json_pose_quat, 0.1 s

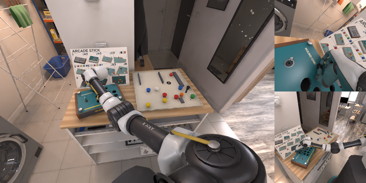R 713 -182 57, 1 0 -100, 97 24 1, 6, tips 17 32 106, 18 61 107, 6 45 65, -10 43 58, -22 41 52. Base. Head -38 42. Camera 67 -53 611, 57 -46 -68, -61 -79 1
{"arm": {"position": [0.713, -0.182, 0.057], "rotation": [0.005, 0.617, 0.787, 0.004], "gripper": 0.006, "thumb": [0.017, 0.032, 0.106], "index": [0.018, 0.061, 0.107], "middle": [0.006, 0.045, 0.065], "ring": [-0.010, 0.043, 0.058], "little": [-0.022, 0.041, 0.052]}, "base": [0.000, 0.000, 0.000], "head": [-0.662, 0.733]}

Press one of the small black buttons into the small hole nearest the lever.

{"arm": {"position": [0.711, -0.183, 0.045], "rotation": [-0.001, 0.617, 0.787, -0.001], "gripper": 0.000, "thumb": [0.017, 0.036, 0.105], "index": [0.018, 0.057, 0.106], "middle": [0.006, 0.045, 0.063], "ring": [-0.011, 0.043, 0.057], "little": [-0.021, 0.041, 0.051]}, "head": [-0.661, 0.733]}
